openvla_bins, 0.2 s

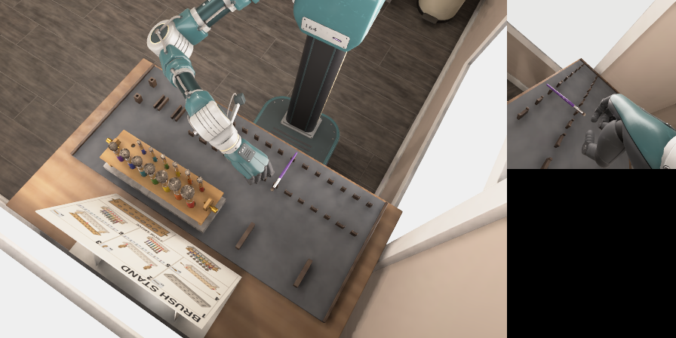R 2 8 1069, 1 43 90, 88 43 -22, 8, tips 17 31 106, 18 63 108, 7 44 74, -9 40 66, -21 39 60. Base. Camera 1083, 6 -38 -92

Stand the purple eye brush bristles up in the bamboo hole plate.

151 139 131 153 139 130 19 128 128 128 128 128 128 128 128 128 128 128 128 128 128 128 128 128 128
